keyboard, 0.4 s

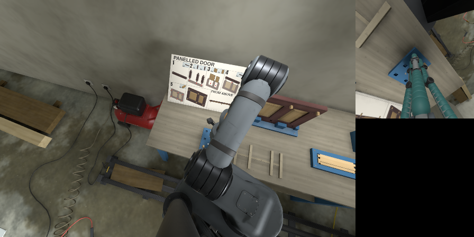R 196 851 203, -5 99 -13, -29 -14 -95, 12. Base. Camera 1718, 0 91 41, 100 0 0

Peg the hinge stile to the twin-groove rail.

> d13 r22 w3 i1 l1 x12
